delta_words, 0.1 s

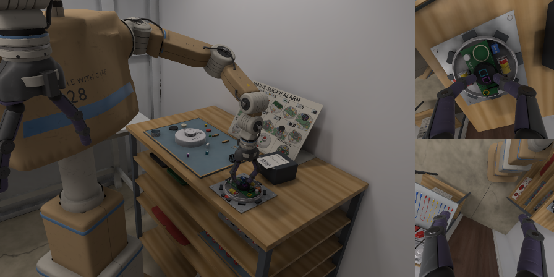R -225 243 400, 0 100 0, 43 0 90, 126, tips 0 -74 146, 0 74 147. L 164 656 965, 0 100 0, 95 0 30, 30, tips 0 24 145, 0 -23 146. Base. Camera 707, 2 45 89, 100 -5 0

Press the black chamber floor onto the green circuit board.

R right 0i500500500 L down 2 close 15t500494499i500508498 B500500500
